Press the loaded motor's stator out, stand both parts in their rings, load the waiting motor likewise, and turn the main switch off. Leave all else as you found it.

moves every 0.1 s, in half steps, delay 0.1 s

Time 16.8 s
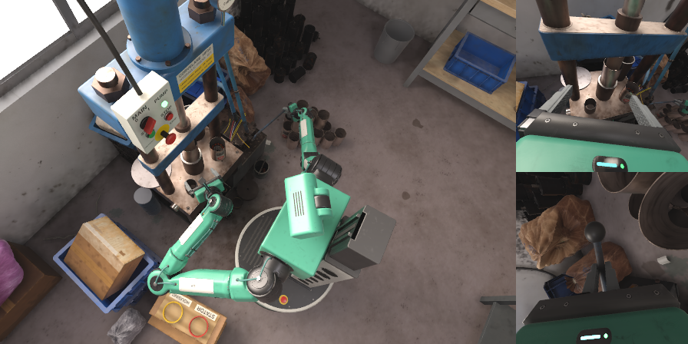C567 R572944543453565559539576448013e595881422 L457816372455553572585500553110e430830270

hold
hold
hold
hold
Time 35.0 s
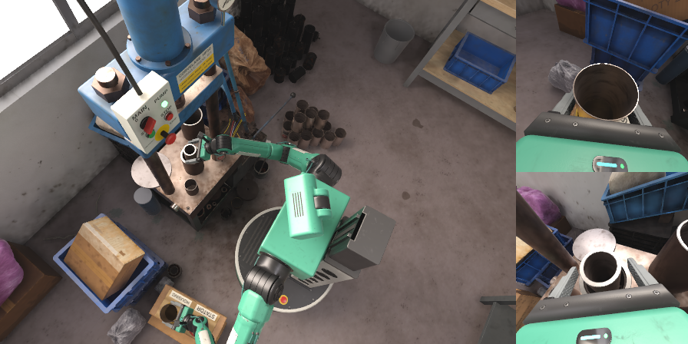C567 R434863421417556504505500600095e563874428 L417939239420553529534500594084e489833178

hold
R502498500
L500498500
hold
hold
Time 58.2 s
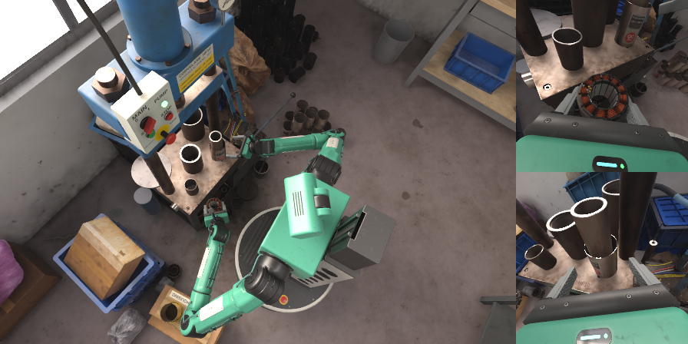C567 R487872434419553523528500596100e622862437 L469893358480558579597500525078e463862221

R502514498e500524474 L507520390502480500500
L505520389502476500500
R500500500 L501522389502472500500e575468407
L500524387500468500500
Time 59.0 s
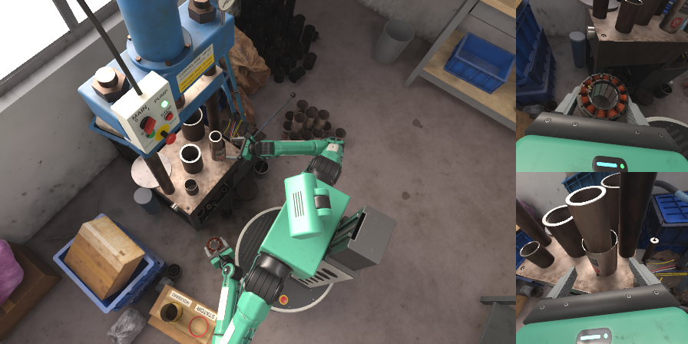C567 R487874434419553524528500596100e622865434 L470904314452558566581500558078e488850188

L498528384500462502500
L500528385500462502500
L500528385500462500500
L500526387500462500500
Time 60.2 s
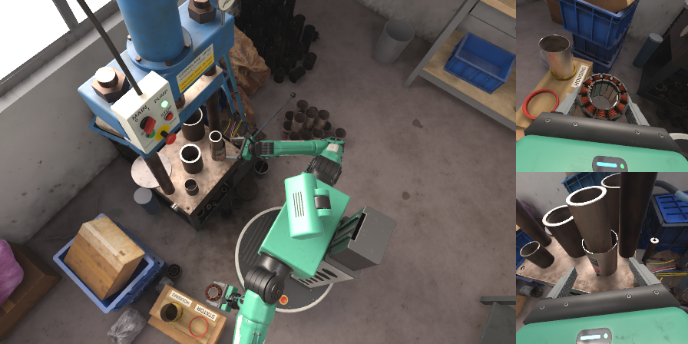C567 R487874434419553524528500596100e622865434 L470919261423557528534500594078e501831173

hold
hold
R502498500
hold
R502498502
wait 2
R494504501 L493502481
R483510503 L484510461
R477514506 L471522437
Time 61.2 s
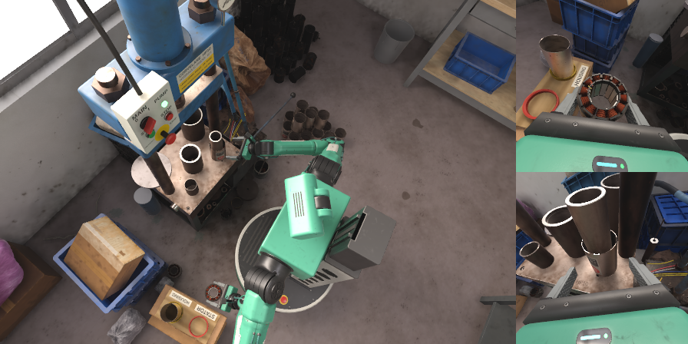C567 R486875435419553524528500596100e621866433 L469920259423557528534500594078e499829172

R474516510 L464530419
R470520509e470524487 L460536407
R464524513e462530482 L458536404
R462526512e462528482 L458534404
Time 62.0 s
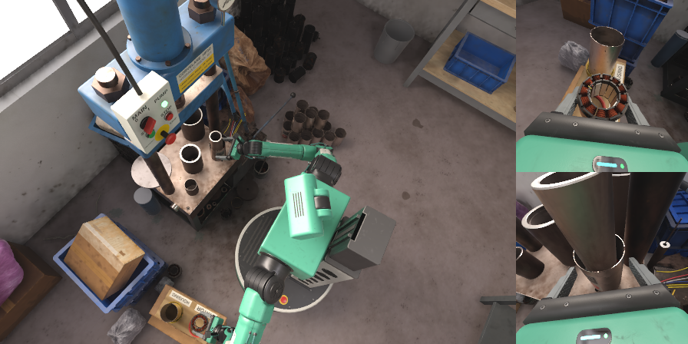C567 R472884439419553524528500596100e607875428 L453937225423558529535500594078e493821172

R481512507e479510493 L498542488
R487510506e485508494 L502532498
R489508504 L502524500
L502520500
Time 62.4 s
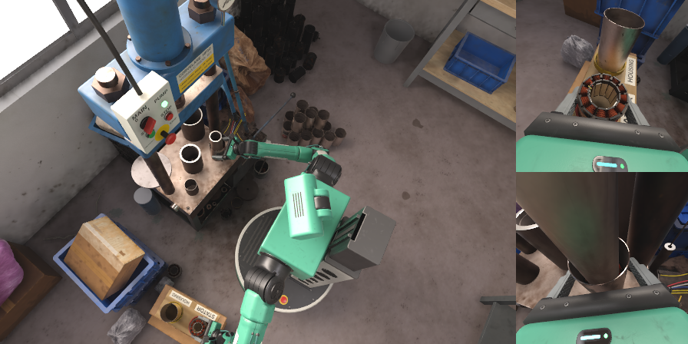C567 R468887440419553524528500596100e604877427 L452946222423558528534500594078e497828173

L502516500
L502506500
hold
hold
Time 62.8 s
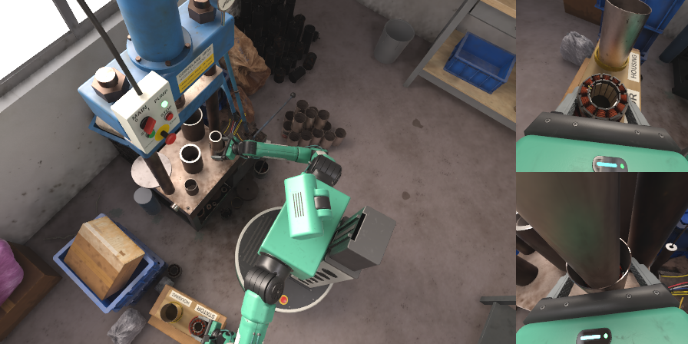C567 R467887440419553524528500596100e603877426 L451950222423558528534500594078e500832174

R502498500500500500460 L502498500502500500532
R502498500500500500460
R500498500500500500460
R500498500500500500490
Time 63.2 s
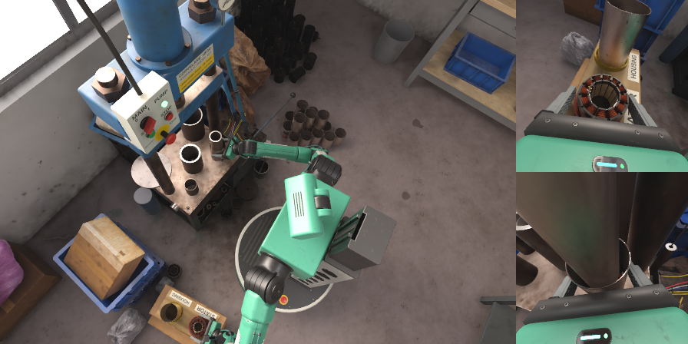C567 R467887440419553524528500596083e603877427 L451950222423557528534500594108e500832174

R500494500500500500490 L500488500
R500484500500500500490 L500468500
R500472500 L502444502
R500462500 L503422507500502500500
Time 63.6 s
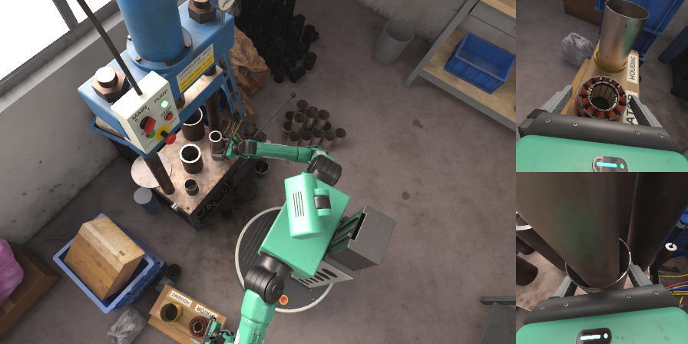C567 R467887440419553524528500596083e603877427 L451948222423557528534500594110e498830173

R500444500 L503416521500506500500
R502430500 L501426543500510502500
R507414497 L501438569502516502500
R507416497 L502444591502520502500
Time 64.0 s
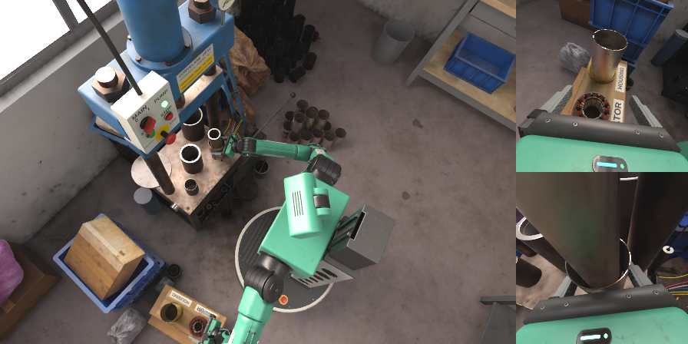C567 R467880441420555523528500596083e600875430 L452930229425557532539500592110e487814172

R504420499 L502448604502524502500
R502428500 L504450606502524500500
R502426498 L504450606502524500500
R502426498 L504448606502524502500
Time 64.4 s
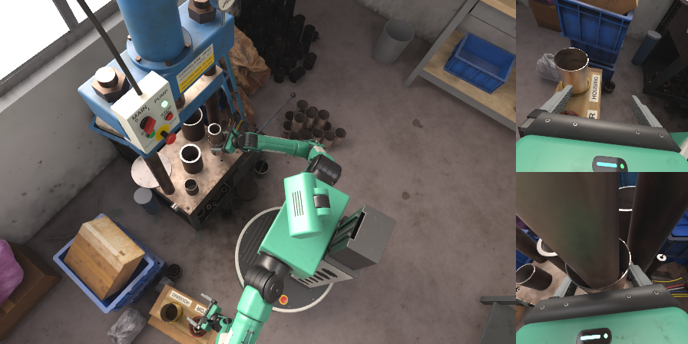C567 R467868440420555523528500596083e598873433 L452921248430557543552500585110e484812173

R504430499 L504448604502526502500
R504432499 L504448604502526500500
R502436498e481486519 L504448604502526500500
R501440496e481488517 L506448604502524500500
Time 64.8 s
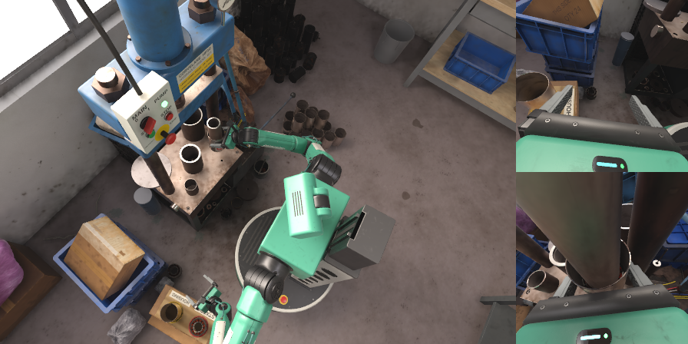C567 R467856440420555523528500596083e593870437 L452911270438556555566500575110e482814174

R499448496e482490513 L506450604502524500500
R495452493e478492513 L506450604502526502500
R491460491499498504500e478494509 L506448604502526502500
R486464488499496504500e475498504 L506448602502524500500
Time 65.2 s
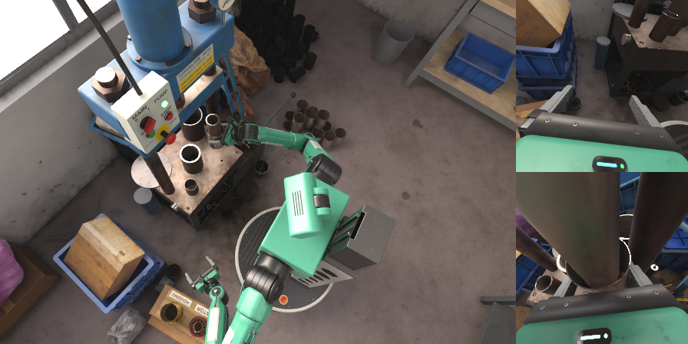C567 R466847440419554523528500596083e587867441 L452899295450555566580500560110e481825178

R480470487502496502500e471500504 L506448602502524500500
R475476482502496502500e467502503 L507450600502526500500
R469480479501494504500e466502499 L507450600502526502500
R465480476501492504500e462502494 L504450602500524502500
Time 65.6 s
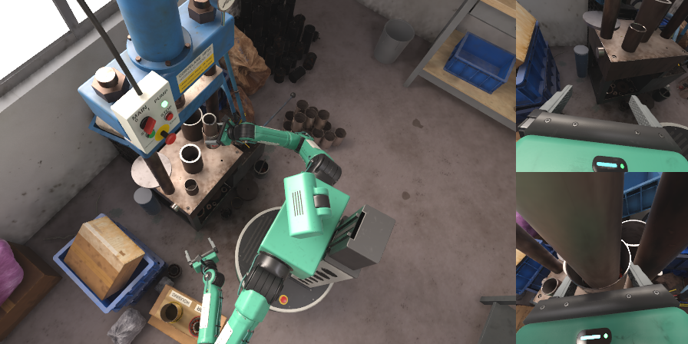C567 R460845437419554520524500597083e580868441 L453889318462554575589499545110e472835188

R462480474502492502500e454500495 L502454604500522500500
R458482471500492502500e454500495 L498456603500520500500
R456484471501492504500e455500493 L496458603500518500500
R458482473501492504500e459500492 L494460604500516500500
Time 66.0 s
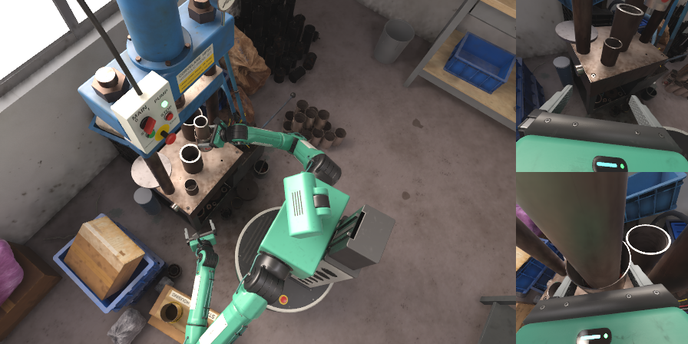C567 R452845432418554516519500598083e573868439 L452881337472554579594500533110e462843201

R462482474500492502500e459498493 L492464604498516502500
R464480474499492504500e461496492 L490466604498514502500
R469482477501494504500e467498493 L488468605498512500500
R475482480501494504500e473498494 L484470605498510500500
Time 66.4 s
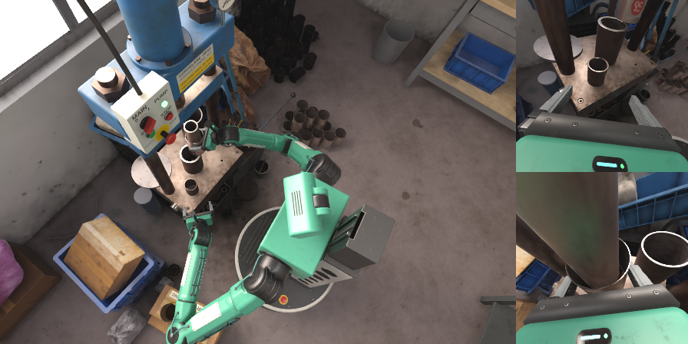C567 R442845427417554511514500599083e564867437 L450873360481555581598500522110e449848223

R480484483e479498495 L482472604498508500500
R482484485499496504500e481496495 L480474604496506499500
R486486488e486498496 L480478604496506499500
R493490491500498502500e494502497 L478480604496506501500
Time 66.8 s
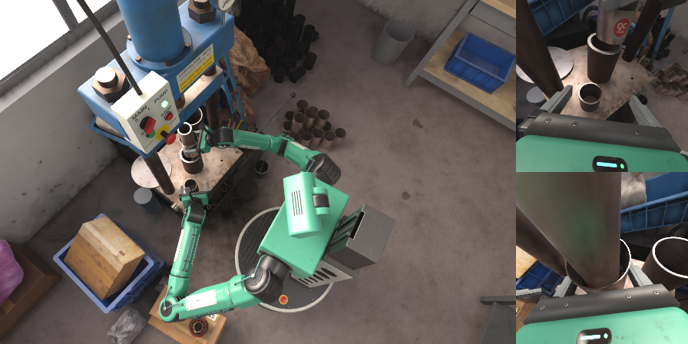C567 R436845424416554508510500599083e558867435 L445868386488558581599500515110e439846253

R501494494e500504498 L479480596498504502500
R503496496e504504499 L481482580498502500500
R503492496e504504499 L486486561498502500500
R505488495501498504500e502502498 L489488543
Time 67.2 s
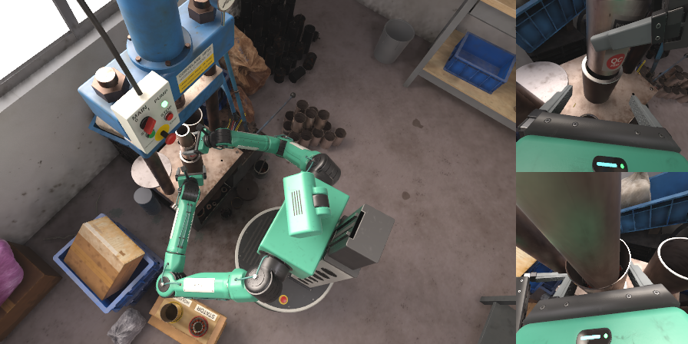C567 R434847423416554508510500600083e558867435 L440865405490560580599499512110e436842271

Re502502500 L494492523
R505482497501500504500 L499494508500500500500
hold
R505482497
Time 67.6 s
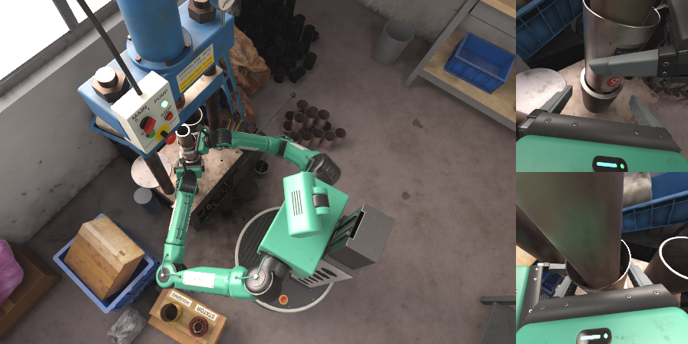C567 R434847423416554508509500600083e558868435 L439864410491560579599499512110e436842274

R507484497499500504500
hold
R505484497
hold
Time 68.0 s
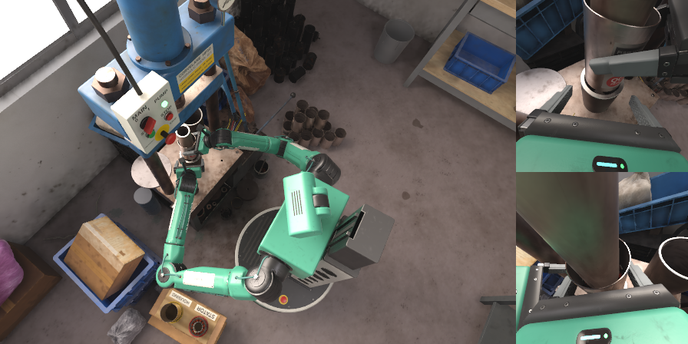C567 R434847423416553508509500600083e558868435 L439864410491560579599500512110e436842274

hold
R505482495 L503494496
R505480495
R505480495
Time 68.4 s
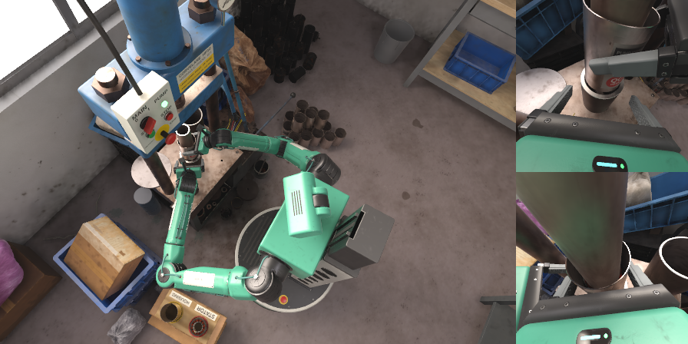C567 R434848423416554507509501600083e558868434 L439864410491560579599499512110e436842274

R505482497501500504500 L503496496
hold
hold
R507488497
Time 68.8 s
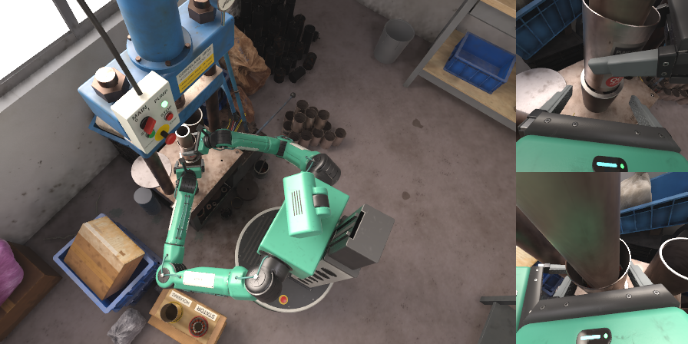C567 R434847423416553508509500600083e558868434 L439864409491560579599500512110e436842274

R509496497
R508500499
R506500499
R505498497
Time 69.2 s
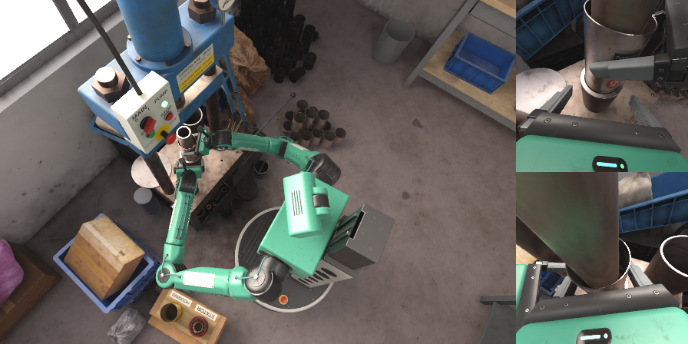C567 R435850423416553508509500600083e560869434 L439864409491560579599500512110e436842274

R505498497
R505492497
hold
hold
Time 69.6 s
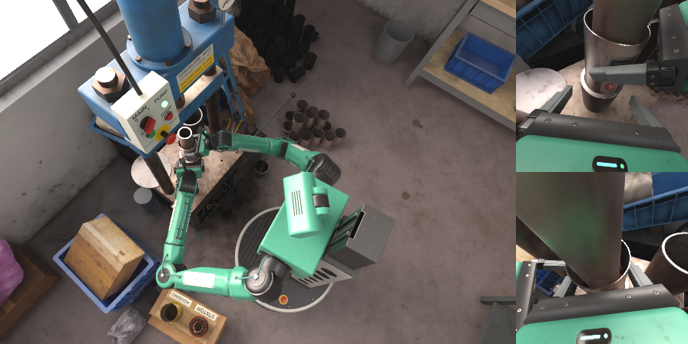C567 R435851423415553508509500600083e560870433 L439864409491560579599500512110e436842274

R502498498500500500517
hold
hold
hold
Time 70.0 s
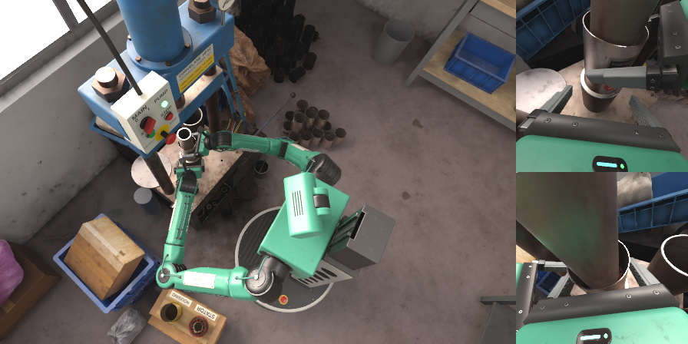C567 R435850422415552508509500600100e560869434 L439863409491560579599500512110e436842274

R508506499 L501496494
R525500496 L503486478
R550496494 L506474460
R578492492 L509460445
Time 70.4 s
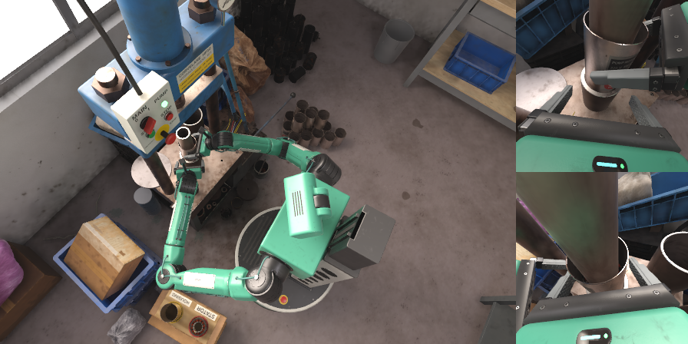C567 R438851422415553508509500600100e564870434 L440862407491560579599500512110e435841270

R596490495498502500500 L510448435502498500500
R605492504496508501500 L514434435504496503500
R606500519493514505500 L515424442504496503500
R604508537489520508500 L516414448504494501500
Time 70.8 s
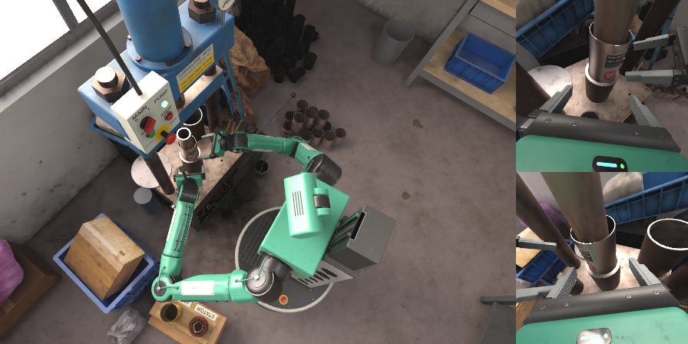C567 R455850422415552509512502599100e578871436 L441853395489559580599500513110e433838261

R600514548484524510500 L517410454506494501500
R597516556482528509500 L519408458506494501500
R594518557484530510500 L516408462506492501500
R594518559484530512500e614496457 L516408462506492503500e489468490
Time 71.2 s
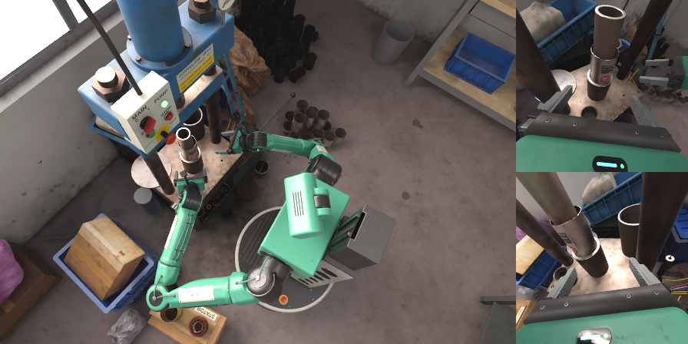C567 R476852432414548518527513595100e603872433 L445834385485556582598501518110e430831255

R596518560482530511500 L516408460506492503500
R596518560482530511500 L516408460506492501500
R596518560484530512500 L516406462508492501500
R598520560484530510500 L516406462508492503500
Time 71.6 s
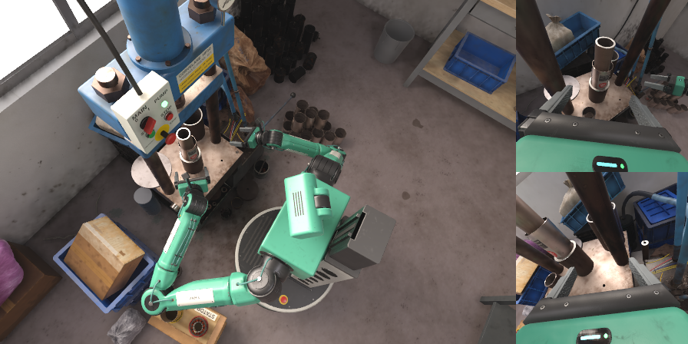C567 R496856444415544529544528585100e627871422 L448815377479552583597501524110e428823253

R598520560482530509500e573492422 L516406460506492503500
R598522560482532511500e563492423 L516408462506492503500
R596524562482532511500e553494423 L514406462505492505500
R593528565482532511500e540496427 L512406463505492507500
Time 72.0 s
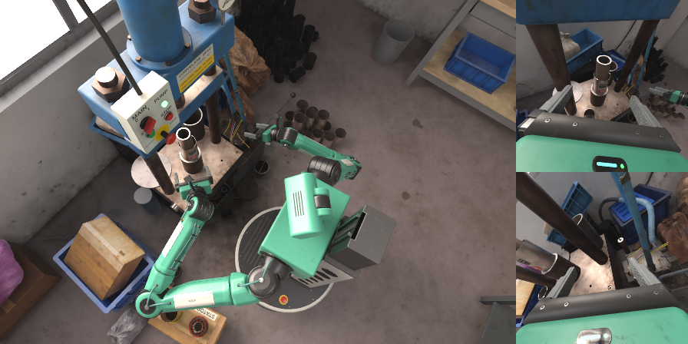C567 R519861458420542543560544567100e646869403 L452793368473547584595501530110e425809252

R591530567482532511500e528498436 L512404465505492509500
R588534569482532511500e519502444 L511404467504490511500
R584536570484532512500e505506454 L509402469502490514500
R580540573484532512500 L507400471501490516500
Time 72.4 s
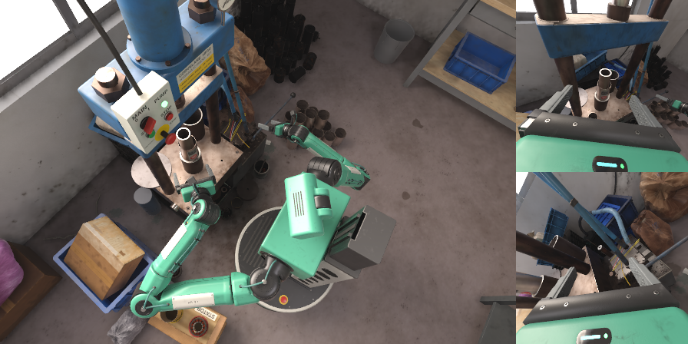C567 R537868473428543554568557546100e651868391 L454773361464542583593507537110e424794254

R575546575482530511500 L504402472501490518500
R569550576482530511500e482518485 L504400474501488520500
R565552577482532509500e475522494 L504398476501488522500
R561556578482532509500e465528503 L504398476498488524500
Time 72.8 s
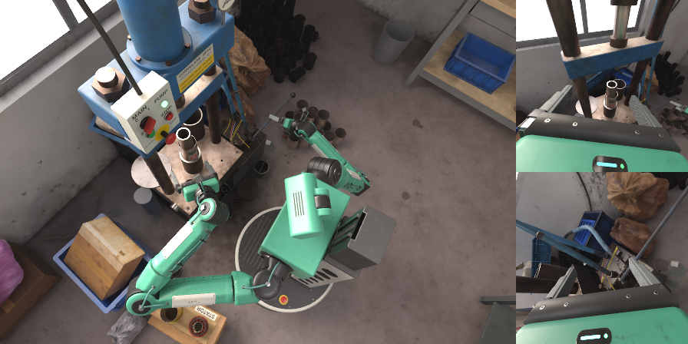C567 R551877487436544562571566526100e649870387 L455754356454537581589518543110e425781255

R556558580482530511500e460528510 L499398478498488526500
R550560579484530512500e455528515 L497398479498486528500
R548560578484530510500e452528523 L497398481495486530500
R548562580482530509500e449528528 L499400484495486532500e534418487
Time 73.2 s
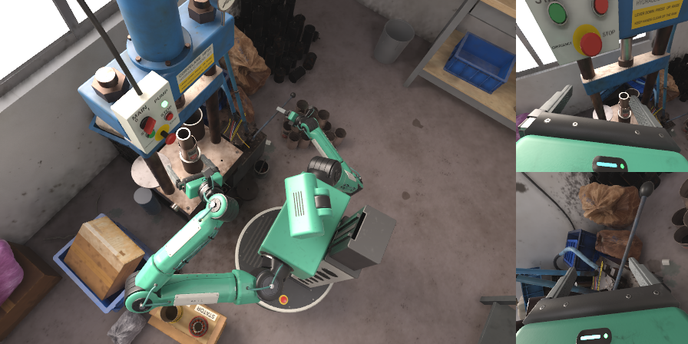C567 R563891506448549570567574498100e640877390 L455731352439527574578536551110e430760258

R546562580482530511500e448524534 L497402483495486532500e538420480
R544562580484530510500e447518540 L496406485495488532500e535430483
R536564581487526508500 L496412487495488530500e538434478
R521564582489520506500 L496418489495488530500e540440476
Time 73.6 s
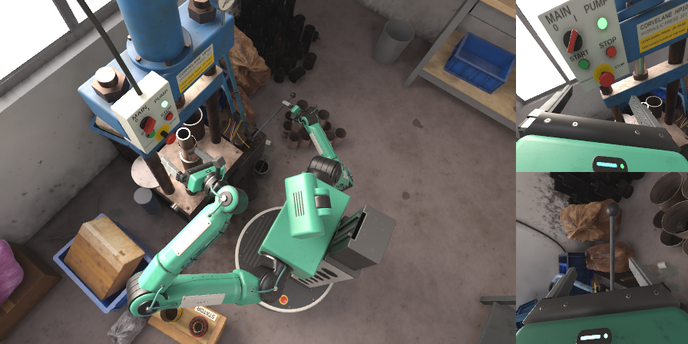C567 R572904521458554573559577477100e632880396 L454713349429517568565553555110e436747255

R506558578491514505500 L496424489496488528500e532454487
R492548566496508501500 L495436493496490524500
R482538552500504500500 L497450493497494520500
R484524536 L499464494498496514500
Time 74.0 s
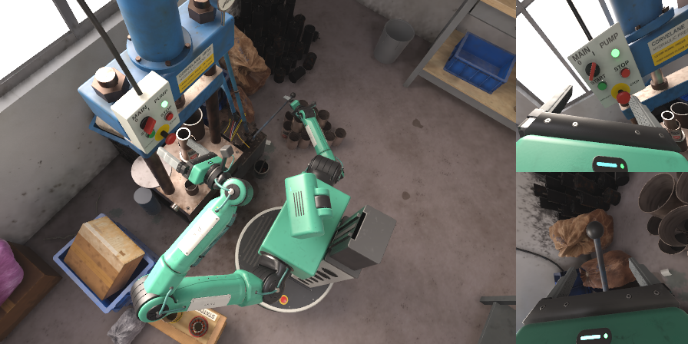C567 R573918539463557573553577466100e620881411 L453696348420504560547568557110e444736252

R488512522 L499474492498496510500
R496504510
R498498502500500500500 L501496496
hold
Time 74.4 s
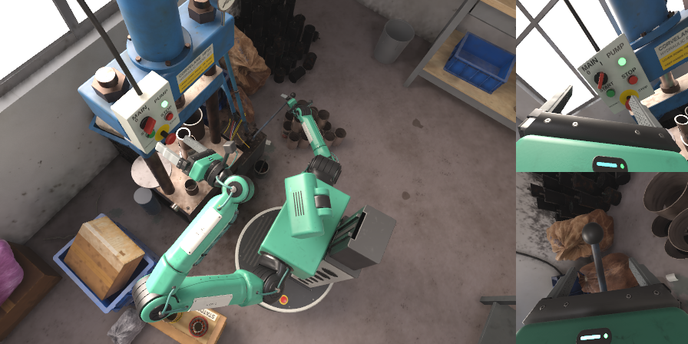C567 R571921543464557574553578466100e618880414 L452692347419500559541571557110e445734252

hold
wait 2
R500498500 L501500496
R500500502 L501502496
hold
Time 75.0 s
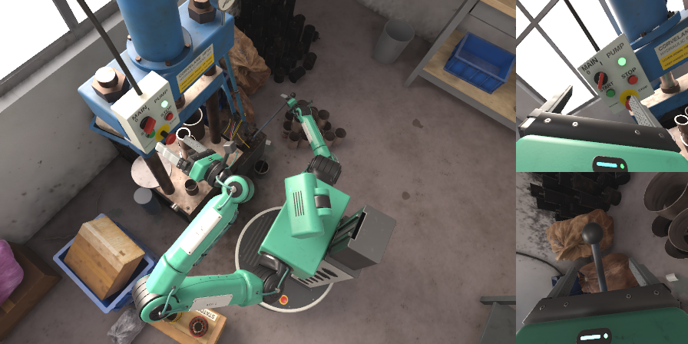C567 R571921543464557574553577466100e618880414 L452692347419500559542571557110e445735252

hold
hold
R500496498500500500460 L501498496500500500460
R502496498500500500460 L500498498500500500460
R502496498500500500460 L500498498500500500460
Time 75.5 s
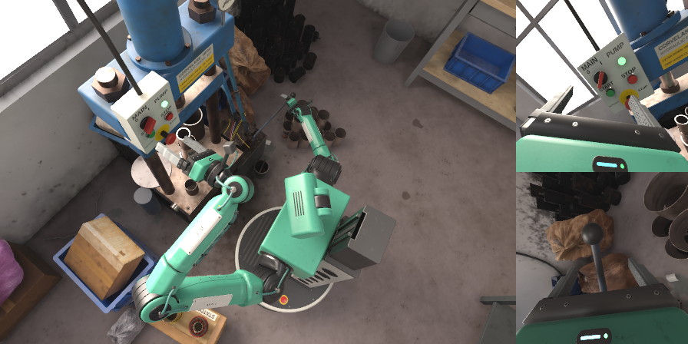C567 R571921543464557573553577466076e617880414 L452692347419500559542571557086e445735252

R500496500500500500460 L503498496500500500461
R500496500500500500460
R500496500500500500473
hold
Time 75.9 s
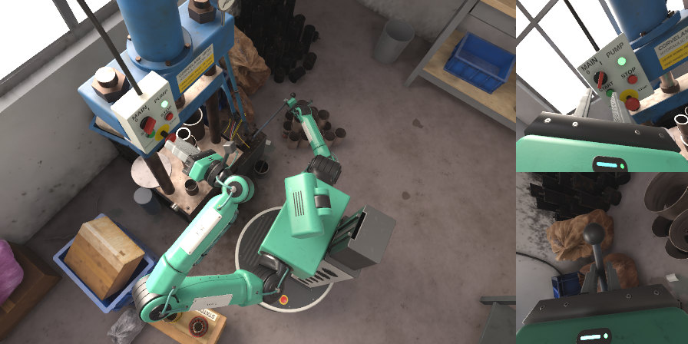C567 R571921543464557573553577466013e617880414 L452692347419500559542571557036e445735252

hold
R502508498498500502500
R504532501491500507500
R506556503484500512500
R504566501482500513500
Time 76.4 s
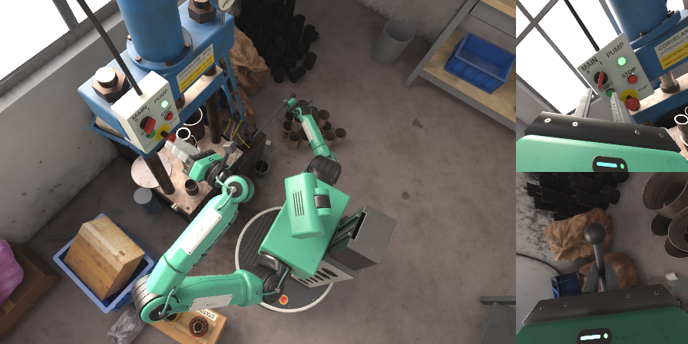C567 R571925544462559571550578462013e617878418 L452692347419500559542571557036e445735252

R502572498479500515500
R499588494475502516500
R498586490475502516500
R498554490482502509500
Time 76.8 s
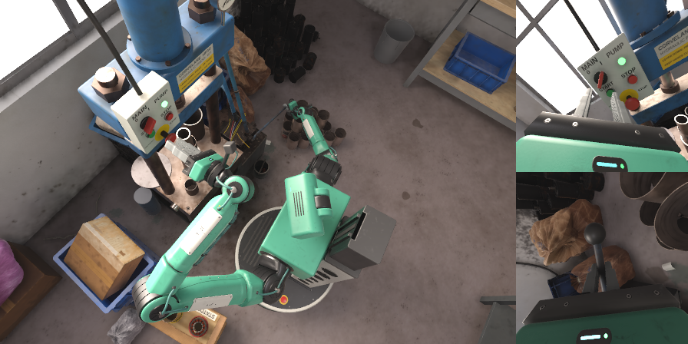C567 R571939545455563563543577453013e614876423 L453692347419500559542571557036e445735252

hold
L501498496
hold
hold
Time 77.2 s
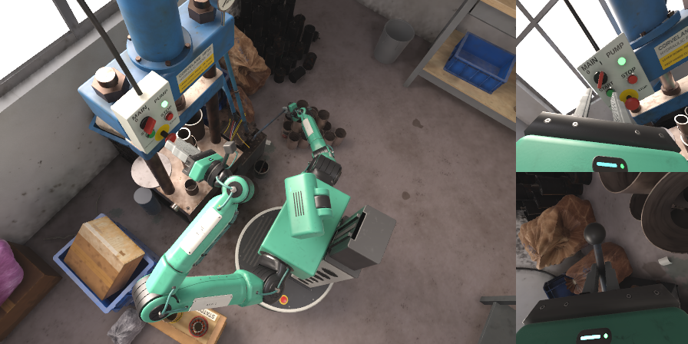C567 R571945544452565559539576448013e611875426 L452692347419500559542571557036e445735252

hold
hold
hold
hold
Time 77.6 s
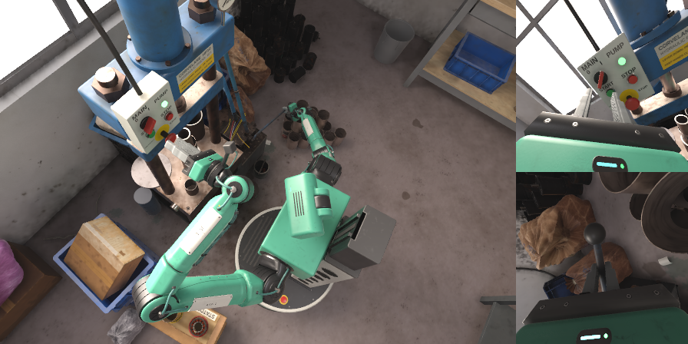C567 R571945544452565559539576448013e611875426 L452692347419500559542571557036e445735252

hold
hold
hold
hold
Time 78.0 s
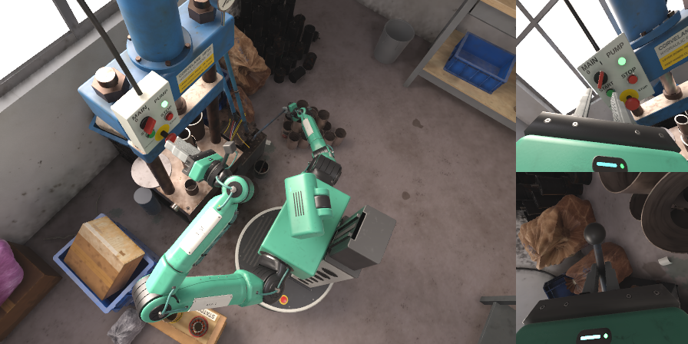C567 R571945544452565559539576448013e611875426 L452692347419500559542571557036e445735252

hold
hold
hold
hold
